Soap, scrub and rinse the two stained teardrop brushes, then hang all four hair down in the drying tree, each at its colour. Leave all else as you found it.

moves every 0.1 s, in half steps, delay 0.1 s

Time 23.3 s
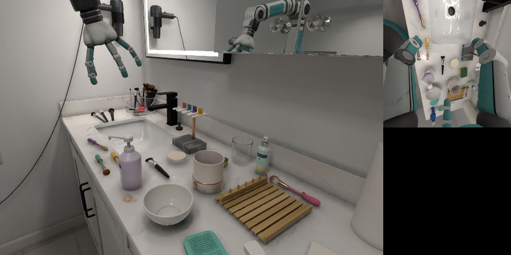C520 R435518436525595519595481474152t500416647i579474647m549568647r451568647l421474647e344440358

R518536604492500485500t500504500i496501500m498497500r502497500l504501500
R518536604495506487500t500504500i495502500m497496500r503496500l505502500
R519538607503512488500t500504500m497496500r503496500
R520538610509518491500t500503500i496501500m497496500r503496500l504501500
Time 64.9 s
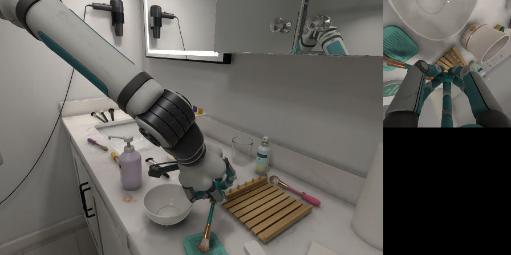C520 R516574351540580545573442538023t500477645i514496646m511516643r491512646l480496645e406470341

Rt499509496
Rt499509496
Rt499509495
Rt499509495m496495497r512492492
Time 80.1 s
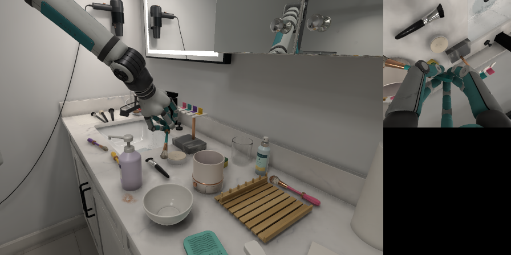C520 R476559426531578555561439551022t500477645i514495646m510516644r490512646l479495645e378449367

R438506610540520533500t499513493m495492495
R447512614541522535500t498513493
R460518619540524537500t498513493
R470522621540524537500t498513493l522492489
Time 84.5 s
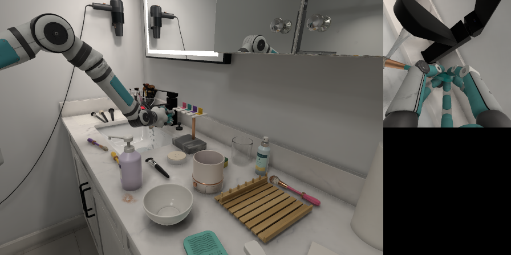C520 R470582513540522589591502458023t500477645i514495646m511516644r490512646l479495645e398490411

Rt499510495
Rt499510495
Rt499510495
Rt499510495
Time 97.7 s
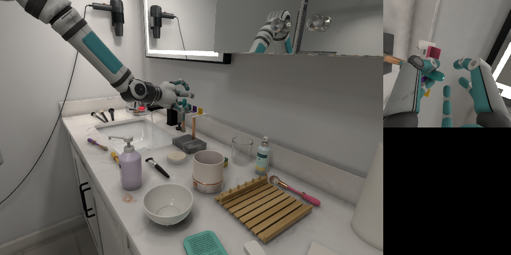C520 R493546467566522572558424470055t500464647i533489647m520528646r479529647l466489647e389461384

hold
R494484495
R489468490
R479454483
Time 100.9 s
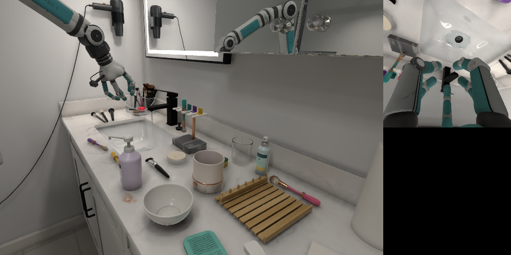C520 R428544471528588538481467592049t500468646i531490646m519526647r481526646l469490646e355443375

hold
B500498499
B498493496
B496487493
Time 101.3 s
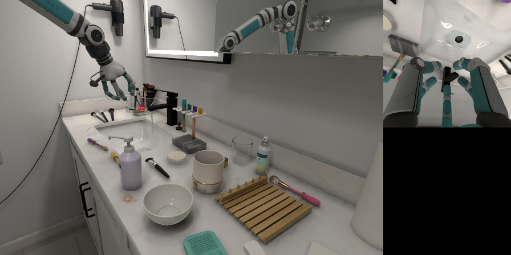C520 R429545471529588537481467592049t500468646i531490646m519526647r481526646l469490646e357443374

B494480490
B493473486
B491466483
B489461480
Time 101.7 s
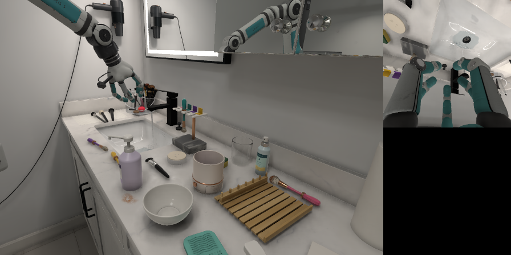C520 R444544460530588536485467593049t500468646i531490646m519526647r481526646l469490646e368443367

B487456477
B485452474
B484448472
B483444470
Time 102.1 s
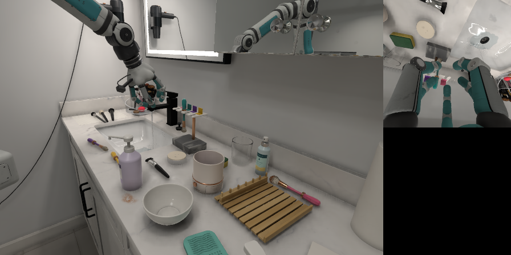C520 R470544440533588534492467594049t500468646i531490646m519526647r481526646l469490646e387443353

B483441469
B482439468
B481438467
B481437467
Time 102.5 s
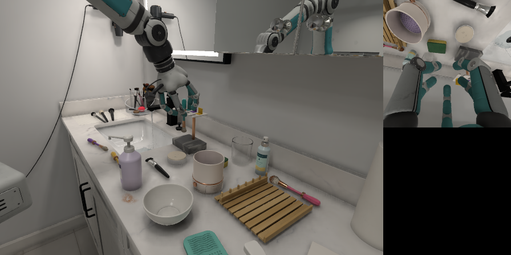C520 R502545411536588531501467594049t500468646i531490646m519526647r481526646l469490646e410443332

B481438467
B482439467
B482440468
B483442470
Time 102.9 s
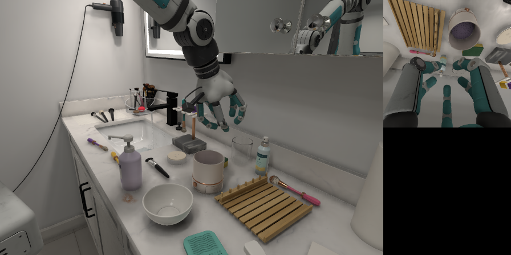C520 R531544379538588527510467594049t500468646i531490646m519526647r481526646l469490646e432443309

B484446472
B485450473
B486454475
B488459478
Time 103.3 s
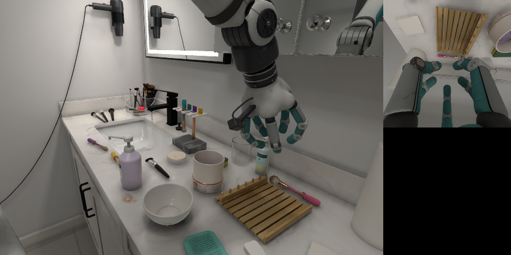C520 R552545350540588524518467593049t500468646i531490646m519526647r481526646l469490646e448444289

B490465482
B492471485
B494477488
B496483491
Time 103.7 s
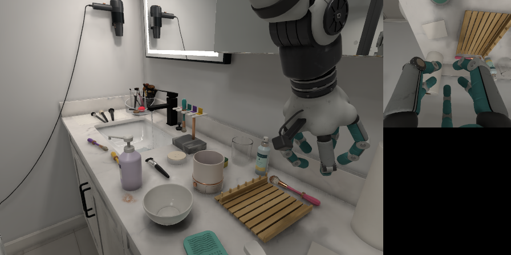C520 R564545332541588522522467592049t500468646i531490646m519526647r481526646l469490646e457444276

B497490494
hold
hold
hold
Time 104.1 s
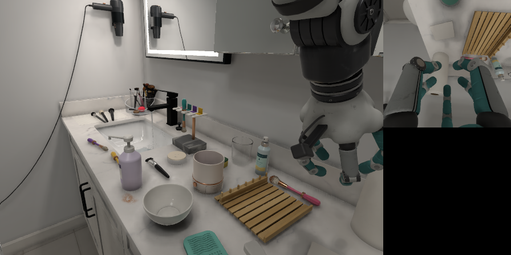C520 R566544328542588522523467591049t500468646i531490646m519526647r481526646l469490646e458443274

hold
hold
hold
hold
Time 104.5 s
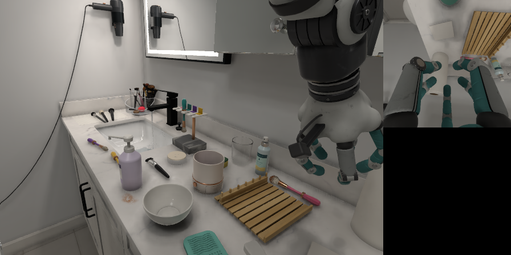C520 R566545329542588522523467591049t500468646i531490646m519526647r481526646l469490646e458443274

hold
hold
hold
R498500499
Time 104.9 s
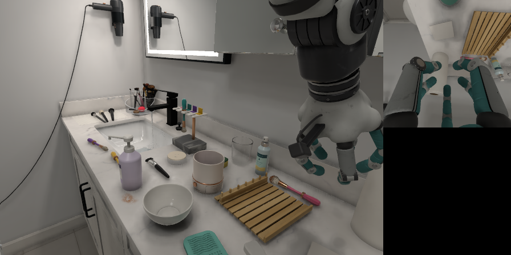C520 R566545329542588522523467591049t500468646i531490646m519526647r481526646l469490646e458443274

R500506509497498505500
R501516521492496512500
R506536538486494520500
R510558554482492529500
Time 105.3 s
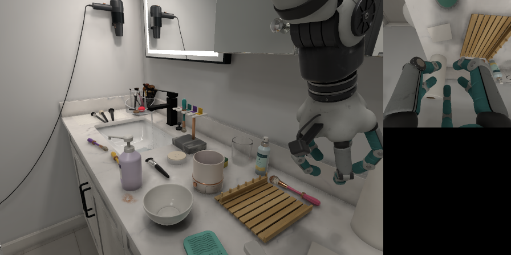C520 R566549333534592517523474594049t500468646i531490646m519526647r481526646l469490646e465446278

R514580558482492533500
R519592552481494535500
R524596547484494532500
R529596545491494529500
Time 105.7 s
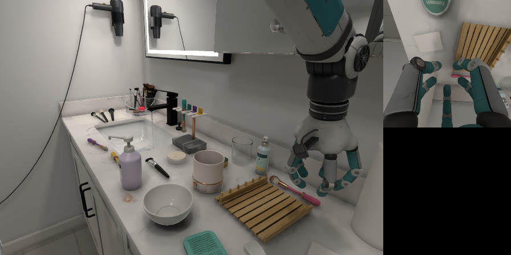C520 R569568345509600505522494597049t500468646i531490646m519526647r481526646l469490646e486462293

R539582552494496522500
R550564562497498512500
R554546568500498504500
R553534570
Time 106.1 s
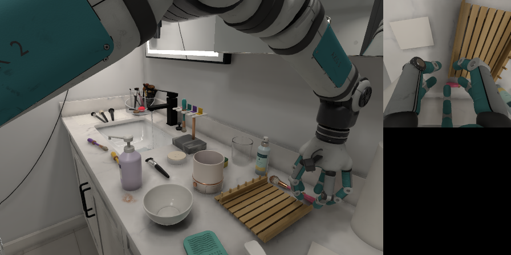C520 R579583358497600501520500598049t500468646i531490646m519526647r481526646l469490646e501485305

R552524567503498495500
R549516564504498491500
R538508550506500492500
R526506533506500492500
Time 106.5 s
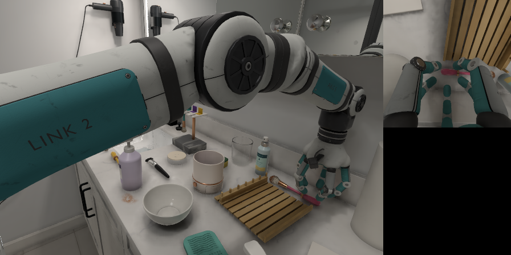C520 R589588372500600503519497598049t500468646i531490646m519526647r481526646l469490646e507507312

R515502516
R505498504
hold
hold
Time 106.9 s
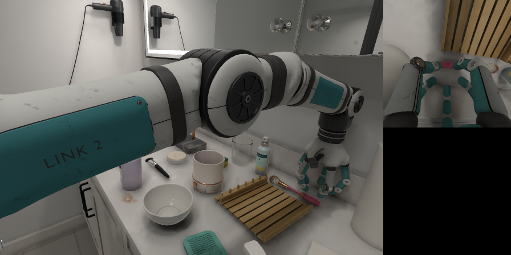C520 R591588374502600504519495598049t500468646i531490646m519526647r481526646l469490646e507511313

R499500497t500499500l499500500
R501512498500504500500t500498500i501500500m501501500r499501500l498500500
R504528497500508500500i502499500
R502538496500508500500
